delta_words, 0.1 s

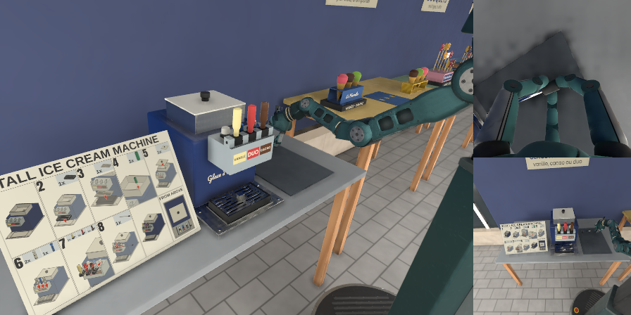R 191 552 1195, -22 94 26, 91 30 -29, 18, tips 0 -16 152, 14 8 151, -17 10 152. Base. Camera 1312, 2 47 88, 100 -5 0

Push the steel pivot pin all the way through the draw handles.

R up 13 tipaway 0 close 15t500515492i486492492m519488488 B500500500
